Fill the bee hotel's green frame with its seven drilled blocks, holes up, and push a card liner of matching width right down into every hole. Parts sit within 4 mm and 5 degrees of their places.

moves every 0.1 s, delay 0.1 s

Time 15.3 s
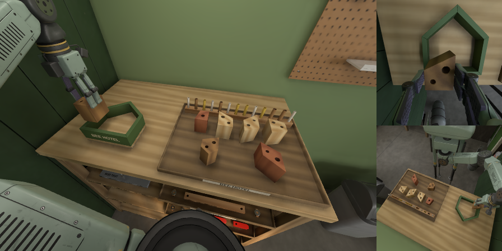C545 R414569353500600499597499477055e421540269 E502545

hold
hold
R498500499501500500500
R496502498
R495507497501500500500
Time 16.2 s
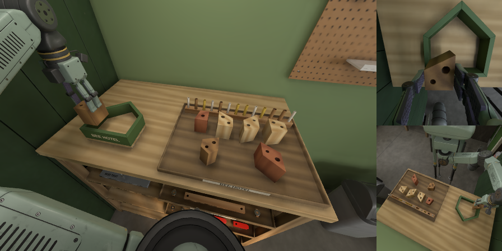C545 R412575352499600501597501477055e419543266 E502545

R500522500
R500522500
R500520499
R499517499
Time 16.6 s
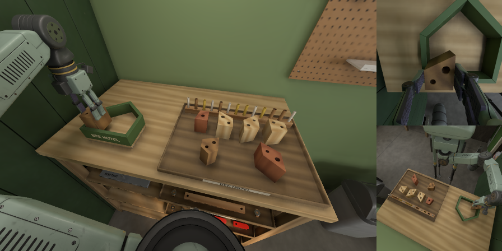C545 R412584352499600501597501477055e417547264 E502545

R497513499
R498507499
R499504499
hold
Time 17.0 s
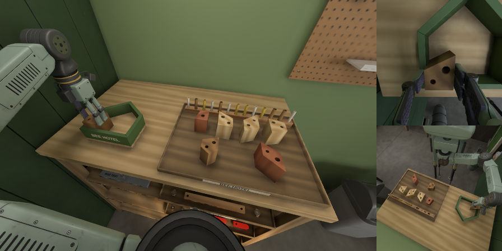C545 R411589352500600501597501477055e416549264 E502545

hold
R500501500500500500510
R500501500500500500508
hold
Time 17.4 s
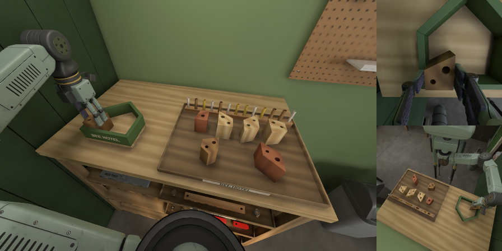C545 R411589352499600501597501477058e416549264 E502545

hold
R500499500
R500495500
R501490500
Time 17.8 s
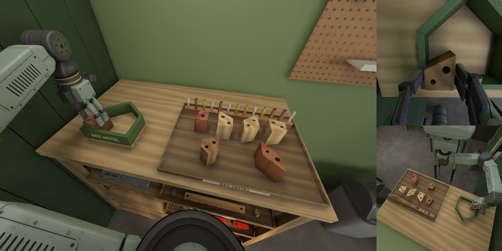C545 R411588352499600501597501477063e416549264 E502545

R507482500
R515476500
R532480500
R547490499500500499513
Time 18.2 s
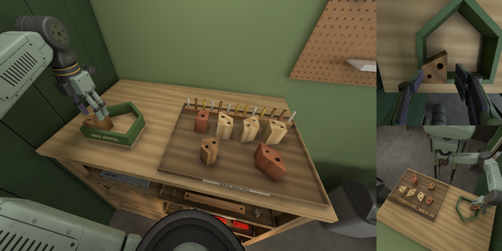C545 R418580352499600501597501477063e418545264 E502545

R560497499
R566498499
R568499499
R570499499
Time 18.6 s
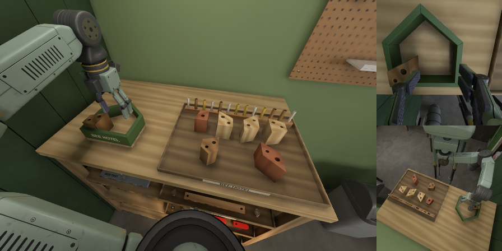C545 R443579351500600501597501477076e420541266 E502545

R568500499499500499500e508494521
R567500499e507502529
R568500499e510500532
R567500499e515493531
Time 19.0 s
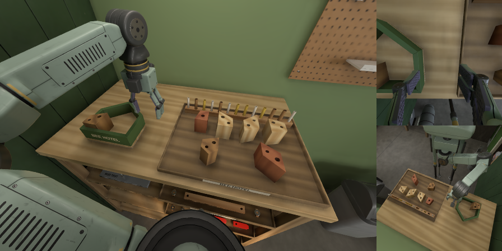C545 R471579351500600501597500477076e424540277 E502545

R568499499e518493534
R568499499e520501541
R568500499e524500542
R569500499e529504547
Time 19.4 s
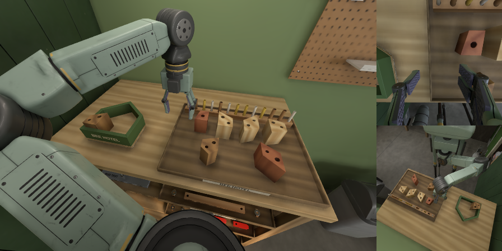C545 R499579350500600500597500477076e432538292 E502545

R568499499e533501545
R567500499e539498542
R568500499e543502543
R567500499499500499500e546503539
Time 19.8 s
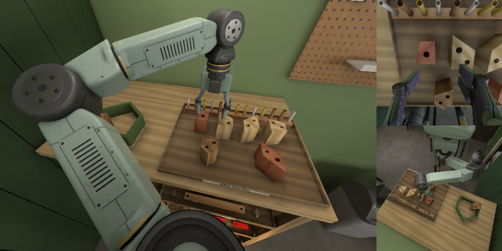C545 R527579349500600500597500477076e448538310 E502545

R567502499e550499534
R563506499e549507533
R554511499e543513529
R543515500e532511520
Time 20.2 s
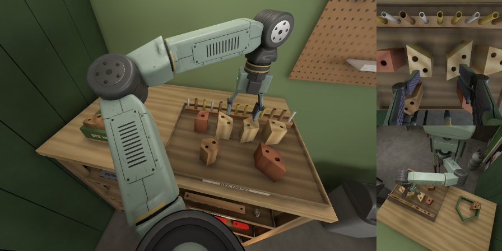C545 R553581349500600499597500477076e468540324 E502545

R527511500e522505511
R513505500e509501504
R504501501e502501501
hold
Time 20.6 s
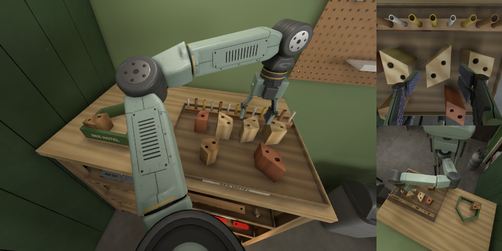C545 R560584349500600499597499477076e474541327 E502545

R500500500
hold
hold
hold
R499500500
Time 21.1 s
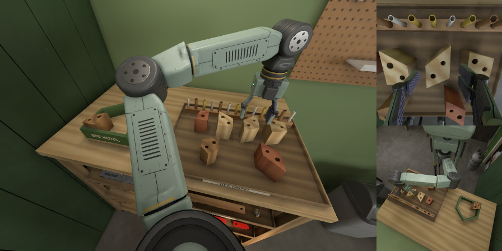C545 R560584349501600499597499477076e474541327 E502545

hold
hold
hold
R499504500
R499507499
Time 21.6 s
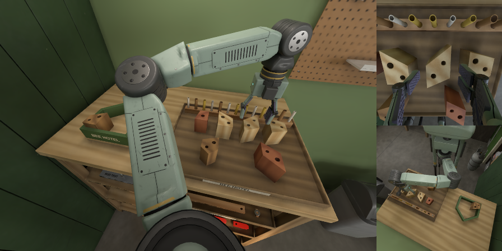C545 R560584349501600499597499477076e474542327 E502545

R499512499
R500516500
R500516500
R500512500
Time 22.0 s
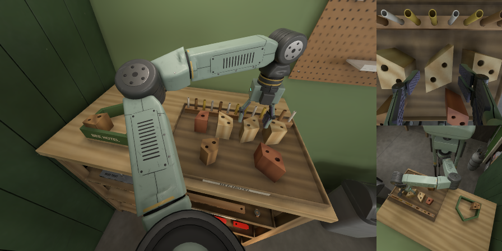C545 R560590348501600499597499477076e473544328 E502545

R500507500
R500503500500500500472
hold
hold
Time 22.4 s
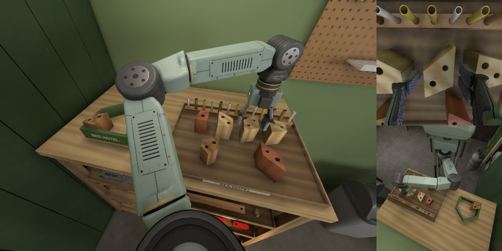C545 R560592348501600499597499477072e473545328 E502545

R500500500
hold
hold
hold
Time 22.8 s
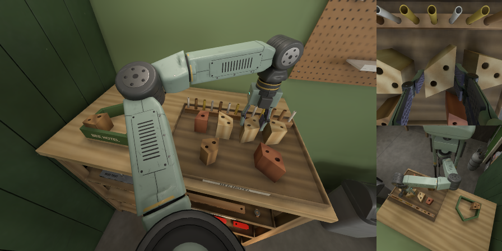C545 R560592348501600499597499477055e473545328 E502545

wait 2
R500498500500500500490
R500493500
R500482500
R499471500
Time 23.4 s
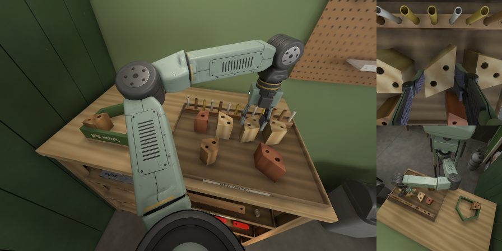C545 R560590348501600499597499477055e473543327 E502545

R493461501
R484456502
R467458505
R452464506
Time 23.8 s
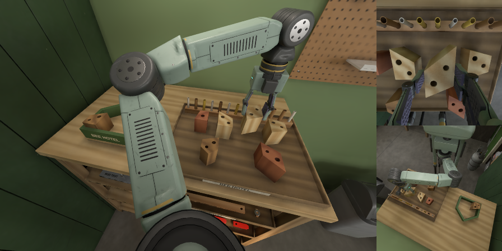C545 R555574349501600500597499477055e470537323 E502545

R442477508
R436489508e456509480
R434497509
R435500509
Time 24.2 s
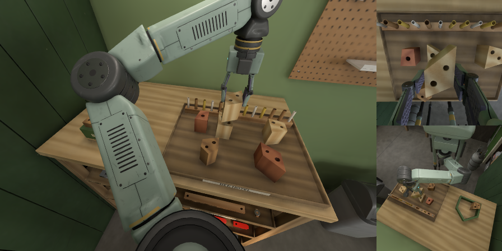C545 R531566352501600500597499477055e453539315 E502545

R435501508
R435502508e464503468
R435501508e468500466
R433500509e471501467
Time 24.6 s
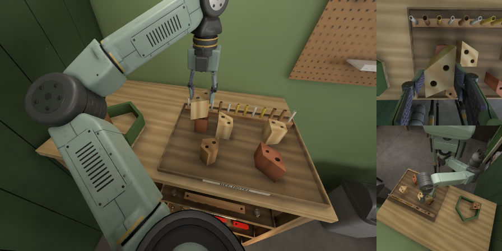C545 R505566356501600499597499477055e438541303 E502545

R434500509e476498467
R435501509e480499470
R434501508e483503474
R434500508e487498474
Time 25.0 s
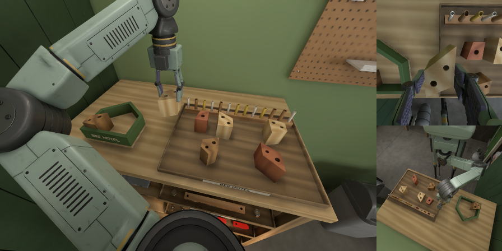C545 R478567359501600499597499477055e429542291 E502545

R434500508e490496477
R435500508e492500484
R434501509e493505491
R435501509
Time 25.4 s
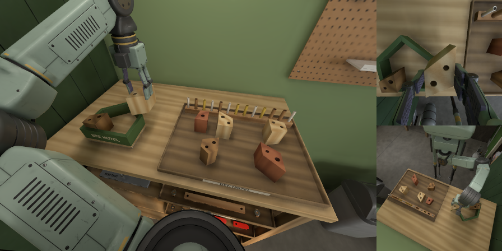C545 R451567363501600499597499477055e425542284 E502545

R436500509
R440501508
R449504507
R462507506
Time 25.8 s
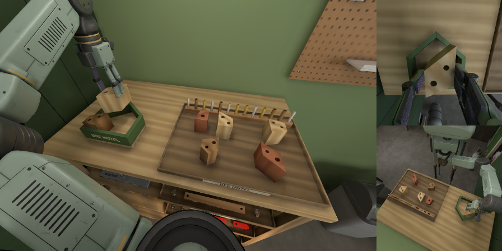C545 R425567366501600499597498477055e425544285 E502545

R477505505
R488503503
R497500502
hold
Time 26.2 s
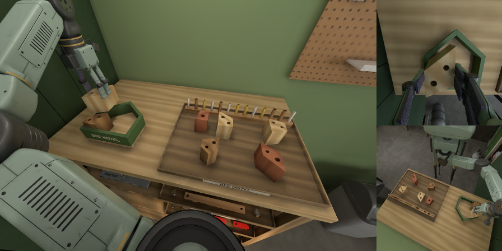C545 R416569367501600499597499477055e425545286 E502545

hold
R500500500
hold
R500500500500500499500
R501501500
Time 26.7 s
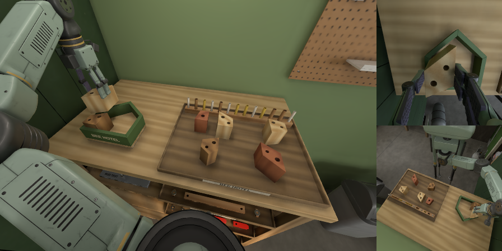C545 R416569367501600499597499477055e425545286 E502545

R501503500
R501505500
R500508500
R500512500
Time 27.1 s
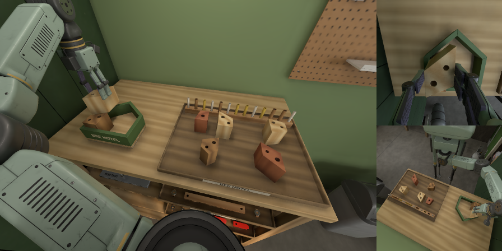C545 R416571367501600499597499477055e424546285 E502545

R500516500e496503494
R500519500e496501492
R500520500e496502492
R500521500
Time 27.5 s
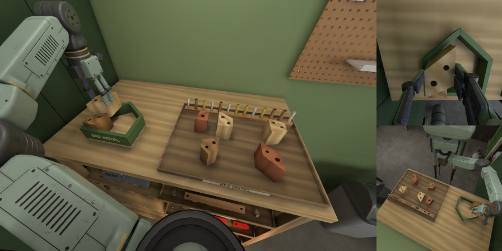C545 R416579367501600499597499477055e422547283 E502545

R500521500
R500520499
R498517499
R496512499
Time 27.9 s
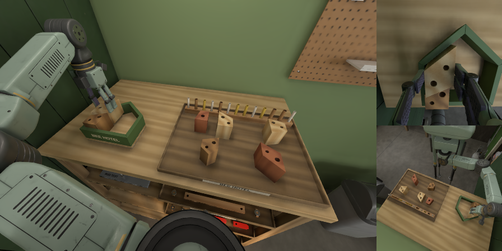C545 R416587367501600499597499477055e420551281 E502545

R496507499
R498503499
R499502500
R499502500
hold
